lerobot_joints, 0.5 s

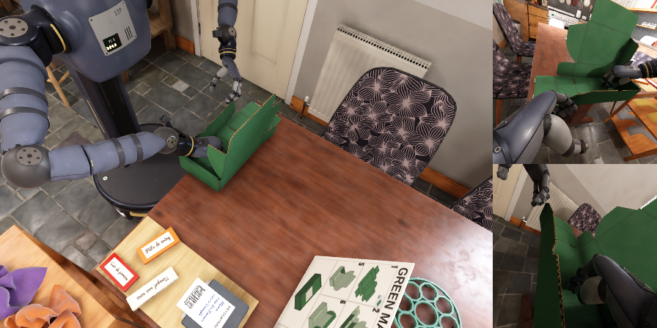R joints 79 38 -109 108 39 -26 38, 491 -18 766, 16 14 -98, 48 86 20, 0, tips 13 48 122, 21 44 123, 5 51 125, -12 50 121, -27 53 110. L joints 39 89 -84 134 1 -7 125, 343 193 805, -6 -77 -64, -100 0 9, 59, tips 15 -10 124, 21 -84 125, 4 -84 125, -13 -85 121, -27 -87 110. Torso joints 611. Base. Camera 865 -444 1612, -28 47 -84, 81 59 6
{"right_j1.pos": 78.6, "right_j2.pos": 38.2, "right_j3.pos": -108.7, "right_j4.pos": 108.5, "right_j5.pos": 39.3, "right_j6.pos": -25.8, "right_j7.pos": 37.6, "right_grip.pos": 0, "right_thumb_x.pos": 12.5, "right_thumb_y.pos": 48.4, "right_thumb_z.pos": 121.7, "right_index_x.pos": 21.0, "right_index_y.pos": 44.2, "right_index_z.pos": 122.7, "right_middle_x.pos": 5.1, "right_middle_y.pos": 51.5, "right_middle_z.pos": 124.9, "right_ring_x.pos": -12.2, "right_ring_y.pos": 50.5, "right_ring_z.pos": 121.5, "right_little_x.pos": -27.1, "right_little_y.pos": 53.4, "right_little_z.pos": 109.6, "left_j1.pos": 38.7, "left_j2.pos": 89.1, "left_j3.pos": -84.1, "left_j4.pos": 133.5, "left_j5.pos": 1.4, "left_j6.pos": -6.6, "left_j7.pos": 124.8, "left_grip.pos": 62, "left_thumb_x.pos": 14.7, "left_thumb_y.pos": -9.7, "left_thumb_z.pos": 124.3, "left_index_x.pos": 21.3, "left_index_y.pos": -84.0, "left_index_z.pos": 125.3, "left_middle_x.pos": 3.9, "left_middle_y.pos": -84.1, "left_middle_z.pos": 125.1, "left_ring_x.pos": -12.8, "left_ring_y.pos": -84.6, "left_ring_z.pos": 121.4, "left_little_x.pos": -27.4, "left_little_y.pos": -87.1, "left_little_z.pos": 109.6, "t1.pos": 610.8, "forward.pos": 0.0, "left.pos": 0.0, "turn_left.pos": 0.0}

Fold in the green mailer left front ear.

{"right_j1.pos": 76.8, "right_j2.pos": 37.5, "right_j3.pos": -109.6, "right_j4.pos": 106.0, "right_j5.pos": 38.7, "right_j6.pos": -25.2, "right_j7.pos": 37.3, "right_grip.pos": 0, "right_thumb_x.pos": 18.7, "right_thumb_y.pos": 74.0, "right_thumb_z.pos": 107.7, "right_index_x.pos": 19.1, "right_index_y.pos": 33.3, "right_index_z.pos": 117.0, "right_middle_x.pos": 4.7, "right_middle_y.pos": 41.2, "right_middle_z.pos": 120.5, "right_ring_x.pos": -12.2, "right_ring_y.pos": 50.4, "right_ring_z.pos": 121.5, "right_little_x.pos": -27.0, "right_little_y.pos": 53.3, "right_little_z.pos": 109.6, "left_j1.pos": 43.4, "left_j2.pos": 78.7, "left_j3.pos": -84.1, "left_j4.pos": 124.0, "left_j5.pos": 5.1, "left_j6.pos": -7.5, "left_j7.pos": 120.7, "left_grip.pos": 70, "left_thumb_x.pos": 14.7, "left_thumb_y.pos": -6.5, "left_thumb_z.pos": 124.3, "left_index_x.pos": 21.4, "left_index_y.pos": -86.7, "left_index_z.pos": 125.3, "left_middle_x.pos": 3.9, "left_middle_y.pos": -88.2, "left_middle_z.pos": 125.1, "left_ring_x.pos": -12.8, "left_ring_y.pos": -87.3, "left_ring_z.pos": 121.4, "left_little_x.pos": -27.5, "left_little_y.pos": -89.5, "left_little_z.pos": 109.1, "t1.pos": 609.5, "forward.pos": 0.0, "left.pos": 0.0, "turn_left.pos": 0.0}
